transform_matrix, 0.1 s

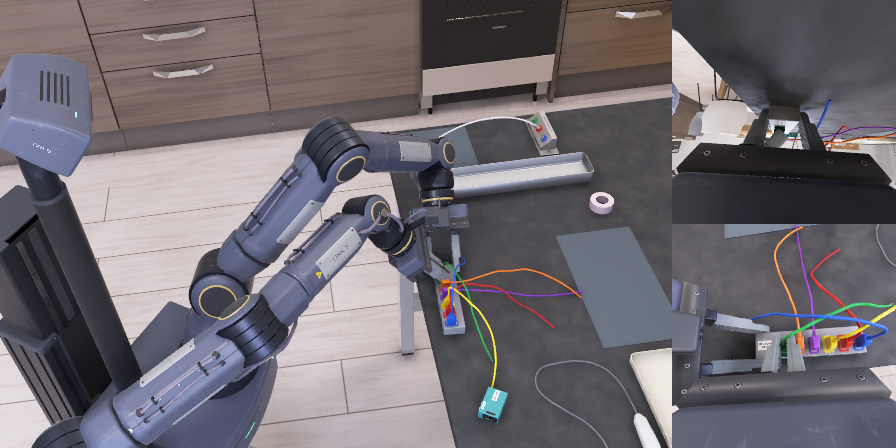R 396 452 41, 54 33 -77, 52 -85 1, 7. L 381 486 19, 39 -64 -67, 86 51 0, 40. Camera 790 -529 1204, -39 61 -69, 88 48 -7
right matrix: 0.659 0.519 0.544 0.396 0.405 -0.854 0.325 0.452 0.634 0.006 -0.773 0.041; gripper: 0.007
left matrix: -0.340 0.858 0.386 0.381 0.572 0.514 -0.639 0.486 -0.746 0.004 -0.666 0.019; gripper: 0.040

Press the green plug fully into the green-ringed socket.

right matrix: 0.664 0.521 0.536 0.396 0.412 -0.854 0.318 0.452 0.624 0.010 -0.782 0.033; gripper: 0.001
left matrix: -0.341 0.857 0.387 0.381 0.565 0.516 -0.645 0.485 -0.752 -0.001 -0.659 0.020; gripper: 0.030
